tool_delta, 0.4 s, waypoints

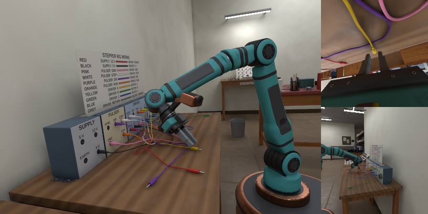R 97 279 706, 58 71 -40, 57 0 82, 22. Camera 310, -2 18 98, 100 9 0

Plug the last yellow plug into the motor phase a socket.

R508501513502493502478
